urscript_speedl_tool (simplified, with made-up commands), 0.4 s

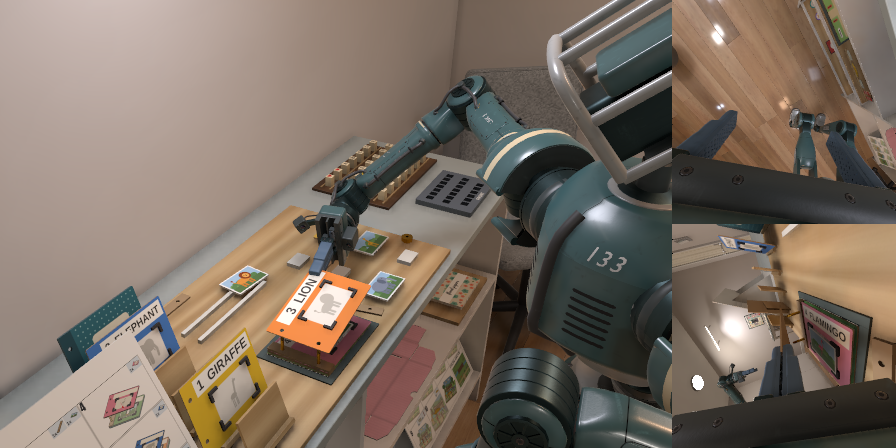R -18 725 1103, -31 24 -92, 12 97 22, 1. L 141 562 377, 0 100 0, -28 0 96, 110. Base. Camera 827, 1 49 87, 100 -2 0

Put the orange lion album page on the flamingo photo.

right: speedl(in_tool([-0.001, 0.004, 0.000, 0.00, 0.00, 0.00]), a=5)
right: rq_move(255)
left: speedl(in_tool([0.000, 0.000, 0.000, 0.00, 0.00, 0.00]), a=5)
left: rq_move(0)
set_base([0.000, 0.000, 0.000])
